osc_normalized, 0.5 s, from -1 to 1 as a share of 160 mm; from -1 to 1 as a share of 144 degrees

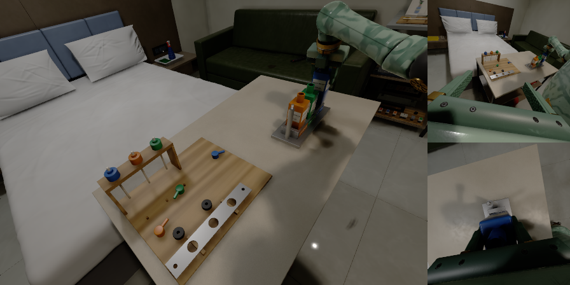R -88 -749 161, -21 -18 -96, -65 76 0, 51. L 395 107 425, 14 -93 -35, -99 -13 -6, 110. Base. Camera 350 -117 509, -1 -74 -67, -99 12 -12

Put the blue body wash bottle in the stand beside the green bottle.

[0.034, -0.037, -0.082, 0.000, 0.000, 0.000, 0.17, 0.000, 0.000, 0.000, 0.000, 0.000, 0.000, -1.00, 0.000, 0.000, 0.000]
